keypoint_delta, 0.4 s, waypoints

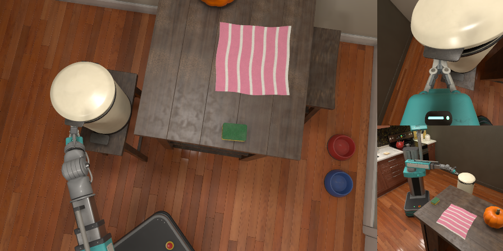R -441 1139 182, -26 50 82, 95 30 12, 0. Camera 1203, 0 99 16, 100 0 0

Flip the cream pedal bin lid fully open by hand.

R506479509493432523500437527
